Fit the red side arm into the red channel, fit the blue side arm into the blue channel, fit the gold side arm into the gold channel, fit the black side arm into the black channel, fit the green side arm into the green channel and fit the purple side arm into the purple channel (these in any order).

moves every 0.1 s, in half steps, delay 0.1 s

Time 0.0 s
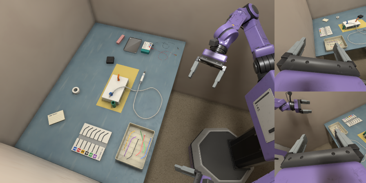C561 R561665350453543423418511556094e637667455 L523682260416542535550533580094e631614277

hold
B504500497
B515500491
B531500482
B545499473
R485506503 L485508503 B556498465
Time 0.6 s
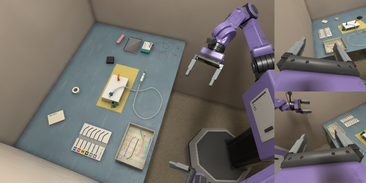C561 R556664353450543425420510559094e634667455 L515681264417542537552533579094e624614278

L489506505 B562498462
B564498463
B561498464
B553498467
B542499475
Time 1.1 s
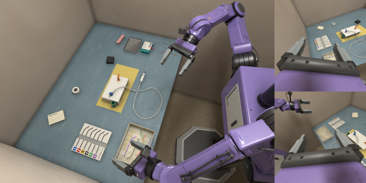C561 R528665370441544432428511569094e621667460 L476682287423543548562533571094e589614285

B527499485
L508496494 B512500493
L510494493 B502500493
B499500487
B499500475
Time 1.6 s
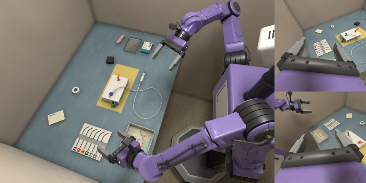C561 R521665376438544434431511572094e617667462 L466682295425542551565533568094e574614290

L496502505 B500500464
B500500454
L499500506 B500500446
B500500438
R504498499 B500500431
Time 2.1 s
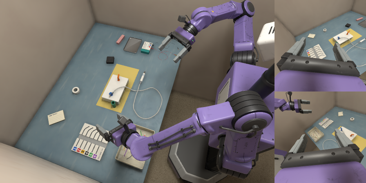C561 R529665390429544444442511581094e634667461 L463682318434543562575533558094e570614296

L501500502 B500500425
R499500503 B500500420
L499500503 B500500417
R503500501 B500500414
B500500413
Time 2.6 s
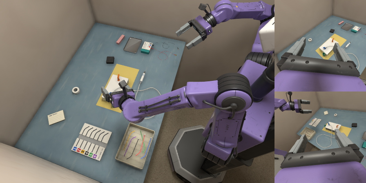C561 R550665412417544465466511594094e669667453 L466682361453542577588533535094e564614310

B500500412
L500500500 B500500414
B500500416
B500500420
B500500425
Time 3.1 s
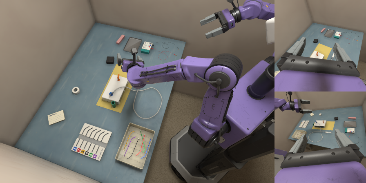C561 R578665429410543492496511599094e704667433 L483682406478542588594533508094e561614328

B500500432
B500500439
L498500497 B500500446
R497500499 B500500455
B500500465
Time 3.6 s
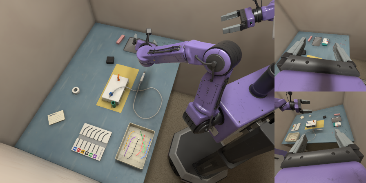C561 R602665436411543512518511598094e726667410 L504682434498542591593533487094e563614341

B500500475
R497500499 L496500498 B500500485
R496500501 L496500498
hold
R497498499
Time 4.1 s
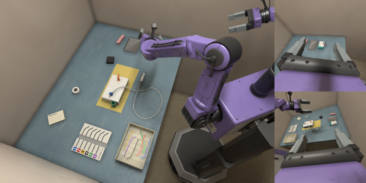C561 R609665437412543517524511596094e733667401 L511682441503542591592533481094e564614346

hold
hold
hold
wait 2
L497500499
L486504493
